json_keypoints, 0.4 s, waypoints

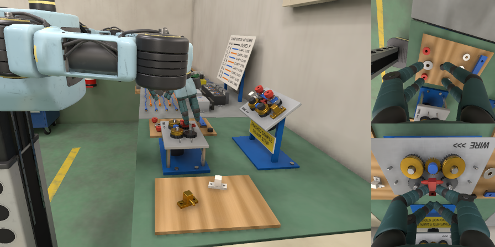R 455 -5 131, 25 0 -97, 0 100 0, 8, tips 19 -13 130, 19 11 130, -19 6 130, -19 -4 131. L 376 281 135, 0 0 -100, 97 23 0, 36, tips 18 26 131, 19 -25 131, -19 -25 131, -19 26 131. Base. Camera 308 -759 392, 16 93 -34, 99 -16 3
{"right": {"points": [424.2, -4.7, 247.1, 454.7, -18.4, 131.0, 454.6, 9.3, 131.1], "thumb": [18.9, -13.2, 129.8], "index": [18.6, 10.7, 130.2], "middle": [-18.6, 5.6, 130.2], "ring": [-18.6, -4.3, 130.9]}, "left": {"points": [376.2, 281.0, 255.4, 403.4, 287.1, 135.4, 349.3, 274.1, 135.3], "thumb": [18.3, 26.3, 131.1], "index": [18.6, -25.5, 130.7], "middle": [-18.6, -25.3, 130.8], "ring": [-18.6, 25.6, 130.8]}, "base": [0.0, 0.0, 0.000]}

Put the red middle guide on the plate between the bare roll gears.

{"right": {"points": [425.4, -4.2, 236.6, 455.8, -13.9, 120.5, 455.7, 6.1, 120.5], "thumb": [18.8, 3.7, 121.6], "index": [18.6, -15.7, 114.6], "middle": [-18.6, -20.2, 114.4], "ring": [-18.6, 23.2, 112.6]}, "left": {"points": [376.3, 280.8, 255.4, 403.5, 287.0, 135.4, 349.3, 273.9, 135.3], "thumb": [18.3, 26.4, 131.0], "index": [18.6, -25.6, 130.7], "middle": [-18.6, -25.7, 130.9], "ring": [-18.6, 25.1, 130.9]}, "base": [-0.2, -0.1, 0.000]}
